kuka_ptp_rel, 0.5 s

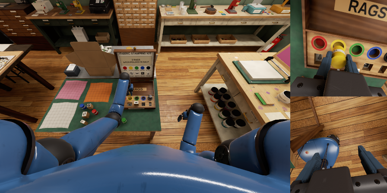R joints 22 -8 114 0 -106 -22, 360 -330 872, 0 0 -100, 0 -100 0, 94. L joints -7 27 74 0 -102 8, 593 150 908, 0 0 -100, 2 -100 0, 35. Torso joints 745. Base. Head 0 58. Camera 99 0 1657, 53 0 -85, 0 -100 0

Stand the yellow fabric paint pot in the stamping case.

L: PTP_REL {A1 -0.01, A2 -0.26, A3 -5.06, A4 -0.01, A5 5.33, A6 0.00}
L: GRIP(29.0)
